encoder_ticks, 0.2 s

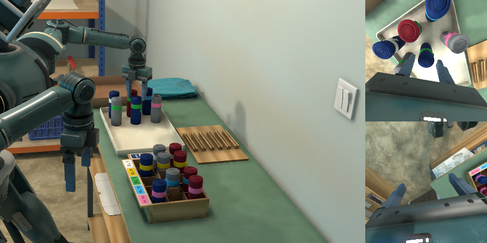R joints 113 74 -90 126 -71 104 -126, 329 -297 281, 0 0 -100, 0 100 0, 110. L joints 86 103 -93 89 91 -82 -121, 283 627 122, 1 0 -100, 96 -29 1, 54. Torso joints 373. Base. Camera 669 -1400 921, -9 91 -40, 99 12 6
3336,2892,1027,3484,1239,3234,619,110,3022,3224,984,3065,3085,1116,675,54,373,0,0,2048

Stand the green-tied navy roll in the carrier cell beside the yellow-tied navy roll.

3336,2892,1027,3484,1239,3234,619,110,3011,3219,966,3063,3085,1145,677,54,373,0,0,2048
